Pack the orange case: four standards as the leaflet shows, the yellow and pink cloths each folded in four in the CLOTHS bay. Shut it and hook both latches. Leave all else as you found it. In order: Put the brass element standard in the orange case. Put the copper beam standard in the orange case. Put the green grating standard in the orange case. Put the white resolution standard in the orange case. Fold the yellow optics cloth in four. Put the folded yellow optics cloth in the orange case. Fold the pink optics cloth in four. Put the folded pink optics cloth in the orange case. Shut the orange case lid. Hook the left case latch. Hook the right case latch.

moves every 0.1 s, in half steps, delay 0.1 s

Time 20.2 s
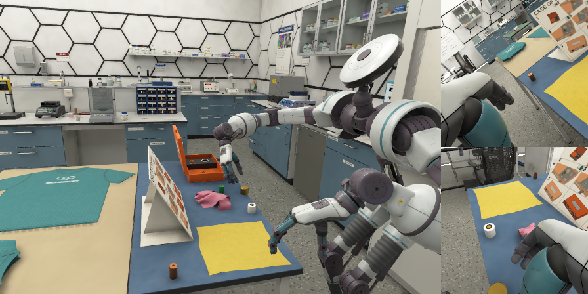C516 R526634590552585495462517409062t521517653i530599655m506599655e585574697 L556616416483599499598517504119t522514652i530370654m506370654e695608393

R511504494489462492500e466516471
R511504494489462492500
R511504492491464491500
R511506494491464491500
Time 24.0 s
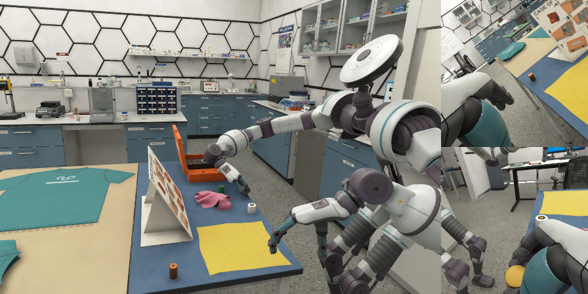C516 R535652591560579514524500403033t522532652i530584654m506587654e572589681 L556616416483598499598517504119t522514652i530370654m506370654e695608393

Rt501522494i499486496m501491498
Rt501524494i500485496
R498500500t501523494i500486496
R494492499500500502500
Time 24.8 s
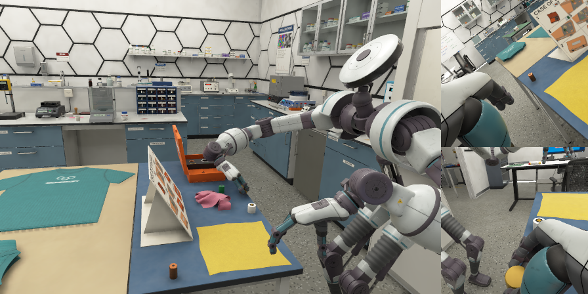C516 R533649590556582514524500403033t521532653i530584654m506587654e572588682 L555616416483599499598517504119t522514652i530370654m506370654e695608393

R496482488491500536500
R499486490491500538500e527476533
R499490490491500536500i499480493e529478532
R499492490491500536500e531480532
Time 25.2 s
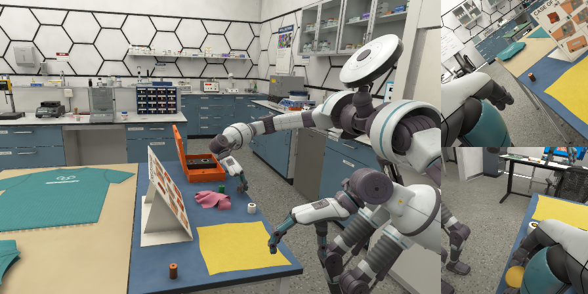C516 R532647587535593509524501403032t521532653i530583654m505587655e576585687 L556616416483598500598517504119t522514652i530370654m506370654e695608393

R499494490491500538500
R499494490491500538500
R499496492491500536500
R499496492491500536500
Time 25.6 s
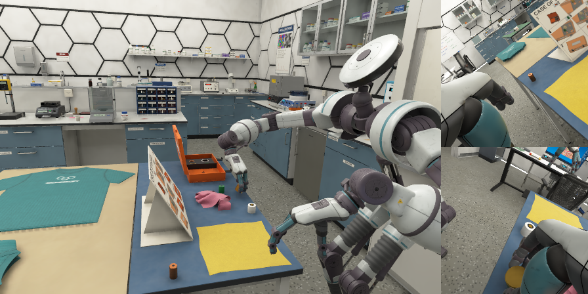C516 R530646585510599503524501403032t521532653i530583654m505587655e583581693 L556616416483598500598517504119t522514652i530370654m506370654e695608393

R499496492489500538500
R501498492489500538500
R501502492491500538500
R501502492491500538500
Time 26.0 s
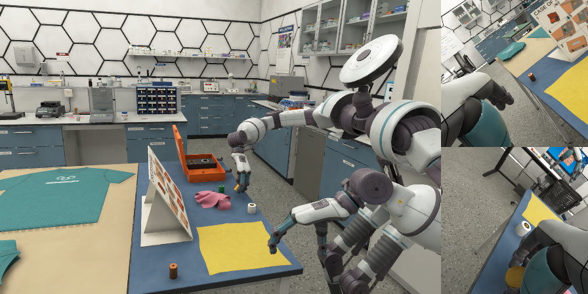C516 R529646583484599496524500403032t521532653i530583654m505587655e590579699 L556616416483598500598517504119t522514652i530370654m506370654e695608393

R499502494491500536500
R501504494491500536500
R499506494491500538500
R501508494491500538500e531488516
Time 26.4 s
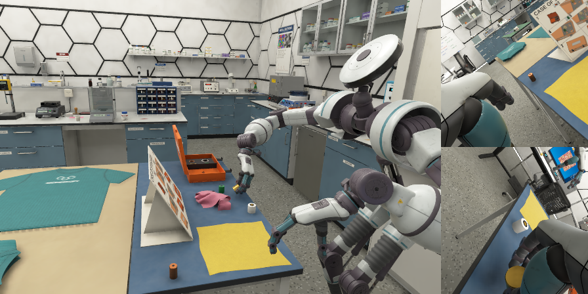C516 R527647581457589490524500403032t522532653i530583654m505587655e599577705 L556616416483598500598517504119t522514652i530370654m506370654e695608393

R499508496491498536500
R501510496492498529500
R499514496493500523500
R501516496496500517500
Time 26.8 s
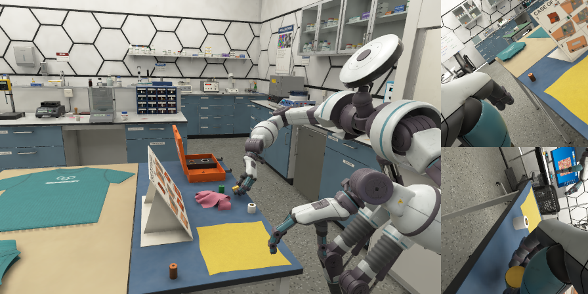C516 R526649580440579485524500403032t522532653i530583654m505587654e603576707 L556616416483598500598517504119t522514652i530370654m506370654e695608393

R502514498497500510500
R502508500
hold
hold
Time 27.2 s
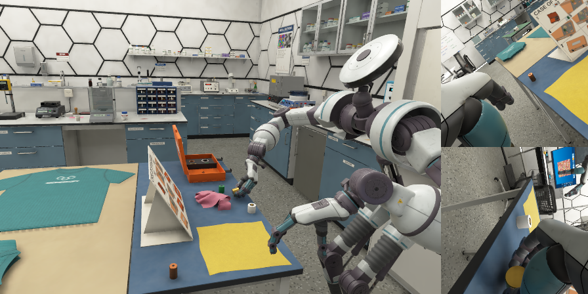C516 R526651579435575484524499403032t522532653i530583654m505587654e605577708 L556616416483599499598517504119t522514652i530370654m506370654e695608393

hold
R500502500
R500506500
R500508500
R500508500
R502508500
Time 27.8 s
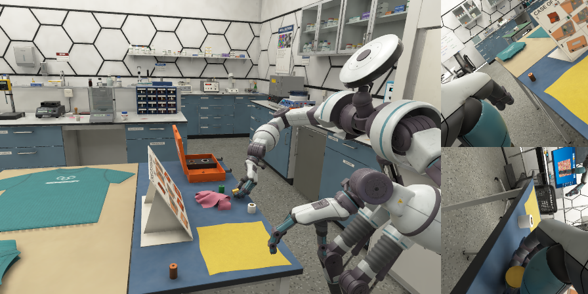C516 R526653579435574484524499403032t522532653i530583654m505587654e605578707 L556616416483599499598517504119t522514652i530370654m506370654e695608393

R502498500
R500496500
hold
Rt501532489
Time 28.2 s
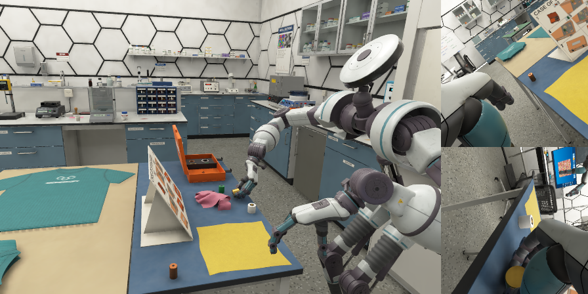C516 R526653579435574484524499403032t522532653i530583654m505586654e605578707 L556616416483599499598517504119t522514652i530370654m506370654e695608393

hold
hold
R500500500t500517496i500490497m501494498
R500502500t501500500i500499500m500499500
Rt500499500i500501500m500501500
